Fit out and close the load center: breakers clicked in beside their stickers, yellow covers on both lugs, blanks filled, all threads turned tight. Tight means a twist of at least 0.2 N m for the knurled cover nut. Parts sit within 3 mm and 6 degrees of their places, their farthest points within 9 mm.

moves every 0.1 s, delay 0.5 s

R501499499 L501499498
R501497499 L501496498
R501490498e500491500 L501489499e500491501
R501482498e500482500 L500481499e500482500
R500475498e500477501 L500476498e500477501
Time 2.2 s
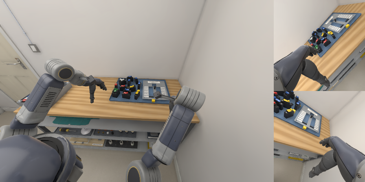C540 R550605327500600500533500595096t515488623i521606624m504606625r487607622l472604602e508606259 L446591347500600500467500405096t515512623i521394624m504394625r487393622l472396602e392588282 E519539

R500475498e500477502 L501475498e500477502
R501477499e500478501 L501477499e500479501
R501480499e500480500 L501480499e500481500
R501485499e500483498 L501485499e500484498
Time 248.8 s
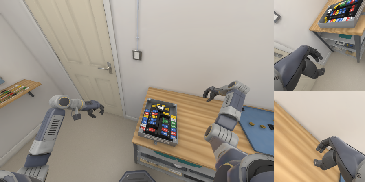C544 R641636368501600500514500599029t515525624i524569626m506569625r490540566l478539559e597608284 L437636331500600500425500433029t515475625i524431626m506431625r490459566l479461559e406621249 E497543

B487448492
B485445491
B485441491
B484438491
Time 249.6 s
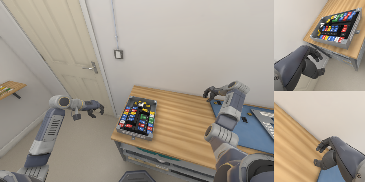C544 R641636368500600500514500599029t515525624i524569626m506569625r490540566l478539559e598608283 L437636331500600500425500433029t515475625i524431626m506431625r490459566l479461559e407621249 E497543

B482433490
B483434490
B484436490
B484438490
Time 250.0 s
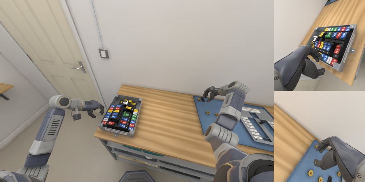C544 R640636369500600500514500599029t515525624i524569626m506569625r490540566l478539559e598608284 L436636331500600500425500433029t515475625i524431626m506431625r490459566l479461559e407621249 E497543

B484441491
B485444491
B487448492
B488453493
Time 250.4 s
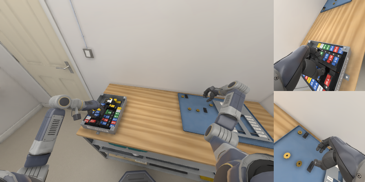C544 R640636369500600500514500599029t515525624i524569626m506569625r490540566l478539559e598608284 L436636331500600500425500433029t515475625i524431626m506431625r490459566l479461559e407621249 E497543

B489458494
B491463494
B492469495
B493475496
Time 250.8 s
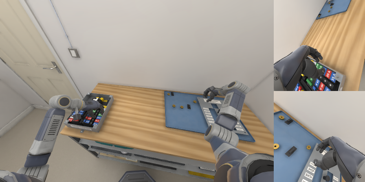C544 R640636369500600500514500599029t515525624i524569626m506569625r490540566l478539559e597608284 L436636331500600500425500433029t515475625i524431626m506431625r490459566l479461559e405621249 E497543

B495481497
B497487498
hold
hold
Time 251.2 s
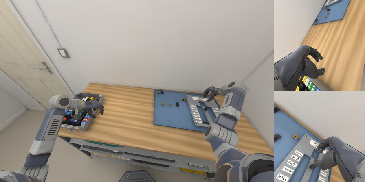C544 R640636369500600500514500599029t515525624i524569626m506569625r490540566l478539559e595608284 L436636331500600500425500433029t515475625i524431626m506431625r490459566l479461559e404621249 E497543

hold
hold
hold
hold
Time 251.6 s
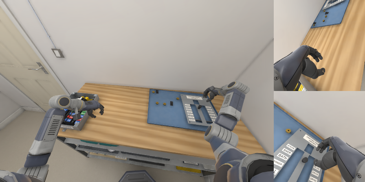C544 R640637369500600500514500599029t515525624i524569626m506569625r490540566l478539559e593609285 L436636331500600500425500433029t515475625i524431626m506431625r490459566l479461559e402621249 E497543

hold
hold
hold
R497507497t500499500i500502500m500502500
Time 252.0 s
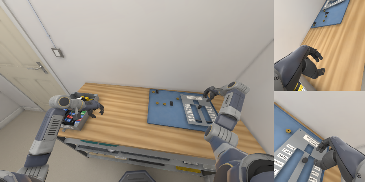C544 R641636369500600500514500599029t515525624i524569626m506569625r490540566l478539559e595608285 L437636331500600500425500433029t515475625i524431626m506431625r490459566l479461559e404621249 E497543

R495517496t500495500i500505500m500505500
R493528494
R492534493
R493533494
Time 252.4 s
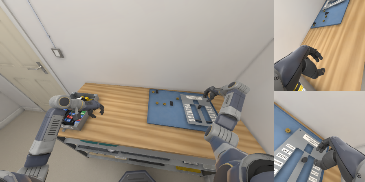C544 R640636369500600500514500599029t515525624i524569626m506569625r490540566l478539559e594608285 L436636331500600500425500433029t515475625i524431626m506431625r490459566l479461559e403621249 E497543

R495528496
R497520497
R498512498
R499506499
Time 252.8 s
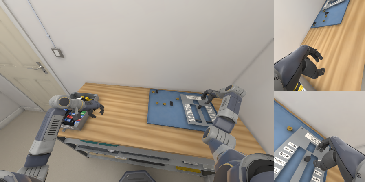C544 R638646367500600500514500599038t515520624i524573626m506573625r490540566l478539559e591614281 L436636331500600500425500433029t515475625i524431626m506431625r490459566l479461559e403621249 E497543

hold
hold
hold
Rt500509500i500490500m500491500
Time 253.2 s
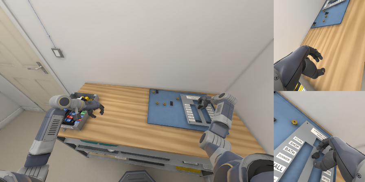C544 R637657366500600500514500599039t515520624i524573626m506574625r490540566l478539559e589617279 L437636331500600500425500433029t515475625i524431626m506431625r490459566l479461559e403621249 E497543

Rt500513500i500487500m500488500 L500499498
Rt500512500i500491500m500488500
Rt501512497i499493498m500494498r500500499
Rt503527489i498487494m499489494r500500497l501500498
Rt506542477i496479490m499482489
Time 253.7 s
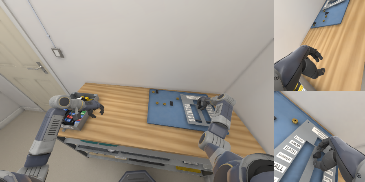C544 R637658366500600500514500599036t515521624i524572626m506572625r490540566l478539559e589617279 L437636331500600500425500433029t515475625i524431626m506431625r490459566l479461559e403621249 E497543

Rt507543476i496477490m499481490r500500497l501501497
Rt507543476i496475490m499480490r500500497
Rl500500498
Ri497474489r500500497l500500498
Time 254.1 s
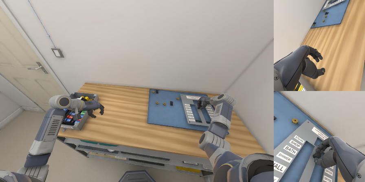C544 R637658366500600500514500599016t515531624i524563625m506562625r490540565l478539559e589617279 L437636331500600500425500433029t515475625i524431626m506431625r490459566l479461559e403621249 E497543

R500498499500501500500t508540478i498475489m503483491r500500497l500500498
Rt506536482i497476490m504488494l500501498
Rt502528486i492481493m503496498r500501497l500501498
Rt500519492i489485494m502498499l500501498
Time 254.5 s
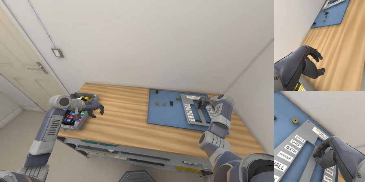C544 R636658366500600500514500599013t513533623i521563625m502560624r490540561l479540556e589617279 L437636331500600500425500433029t515475625i524431626m506431625r490459566l479461559e403621249 E497543

Rt499509496i492486495m502500500l500501498
Rt499503499i494487496m502504502r499501498l500501498
R499494499t498501500i495489497m502506502
R499487498t499505499i494482494m501504502r499501499
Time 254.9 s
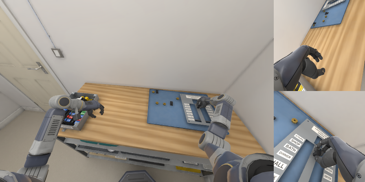C544 R636658366500600500515500599008t516538622i530564626m504557623r490541558l479541553e588617279 L437636331500600500425500433029t515475625i524431626m506431625r490459566l479461559e403621249 E497543

R499475498t501515495i496481494m500497499r500501500
R500463499t504524490i497481493m499489495
R499457498t504525489i499490497m499487494
R499453499m500490495l500500501
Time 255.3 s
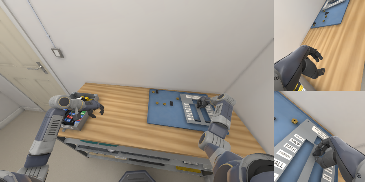C544 R636657366500600500515500599014t515534623i525566626m506560624r490542556l478542551e589617279 L437636331500600500425500433029t515475625i524431626m506431625r490459566l479461559e403621249 E497543

R498463499500501500500t501495503i502505502m501504503r500498510l501497509
R498481499t500487504i502507502m501508504r500498509l501498506
Rt500487504m500507504
Rl500500502
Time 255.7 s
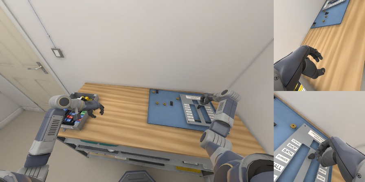C544 R637643366500600500515500599000t515545620i522552622m505553621r490543556l478542551e591615281 L437636331500600500425500433029t515475625i524431626m506431625r490459566l479461559e403621249 E497543

R500499499t500495501i500503501m500503501r500500502
R500502499t500489500i500510500m500510500
R501506498500499500500t500487500i500513500m500513500l500500501 L500499498
R501507498i500511500
